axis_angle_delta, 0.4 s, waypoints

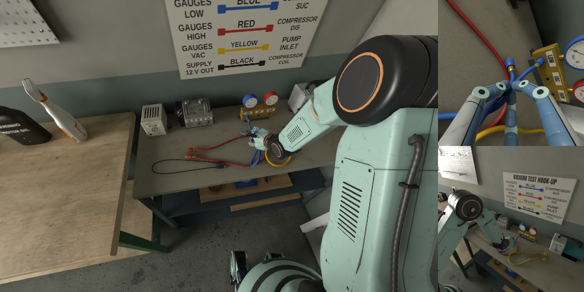R 545 77 52, 69 25 -68, 61 -70 37, 8, tips 0 -11 149, 9 5 147, -13 8 149. Base. Camera 45 214 667, 58 3 -82, 6 -100 0

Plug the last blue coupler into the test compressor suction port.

position: 0.0 0.0 0.0; rotation: 0.00 -0.06 -1.00 0.5; gripper: 0.0; thumb: 0.0 1.0 -0.4; index: -0.7 -0.4 -0.3; middle: 0.9 -0.6 -0.4
base: 0.0 0.0 0.0
